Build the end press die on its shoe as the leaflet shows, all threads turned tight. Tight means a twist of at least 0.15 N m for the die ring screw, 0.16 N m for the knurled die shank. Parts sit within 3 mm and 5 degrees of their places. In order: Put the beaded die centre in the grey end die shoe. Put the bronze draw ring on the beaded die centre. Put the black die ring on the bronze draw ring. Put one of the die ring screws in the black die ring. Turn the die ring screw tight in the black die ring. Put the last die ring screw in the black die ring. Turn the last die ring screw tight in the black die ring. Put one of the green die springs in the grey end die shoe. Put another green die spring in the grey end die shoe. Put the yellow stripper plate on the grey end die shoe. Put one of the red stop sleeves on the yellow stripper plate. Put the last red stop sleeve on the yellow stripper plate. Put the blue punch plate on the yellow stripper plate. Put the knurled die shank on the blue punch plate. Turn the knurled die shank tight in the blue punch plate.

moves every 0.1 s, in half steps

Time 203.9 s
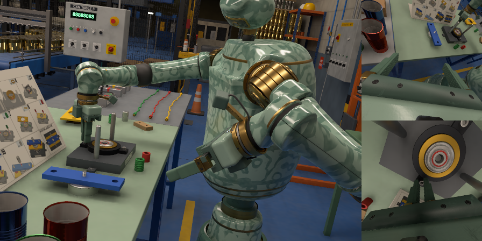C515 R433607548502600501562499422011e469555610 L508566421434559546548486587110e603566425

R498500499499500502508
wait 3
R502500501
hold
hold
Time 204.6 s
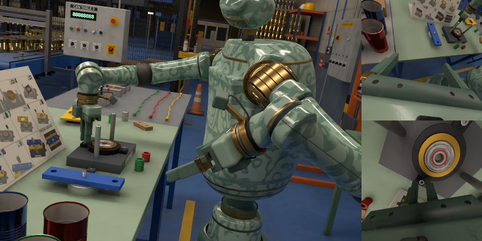C515 R433607548501600500562499422019e469555610 L508566421434559546548486587110e603566425

R502500501500456500500
R502500501498412499500
R502500501498396499500
R500500500498394499500
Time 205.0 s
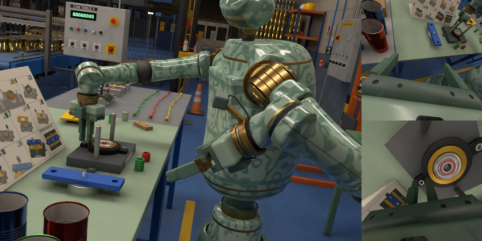C515 R433607548502600500593498462019e468552611 L508566421434559546548486587110e603566425

R500500500500394500500
R499500502500394500500
R501500503498394499500
R501500503498396499500
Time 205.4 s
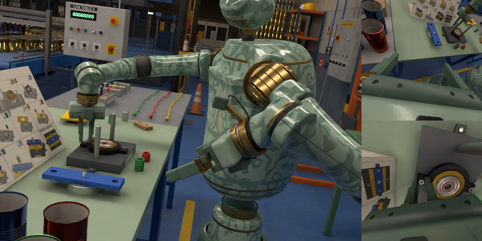C515 R433607547502600501595498530019e467547611 L508566421434559546548486587110e603566425

R502500501498396499500
R500500500497394501500
R500500500497394501500
R499500502498394499500
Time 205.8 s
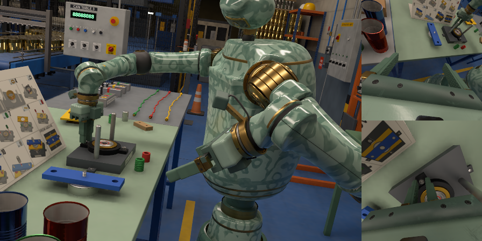C515 R433607547502600500537499593019e466542611 L508566421434559546548486587110e603566425

R499500502498394499500
R500498500497394501500
R503498499497396501500
R502498501498396499500
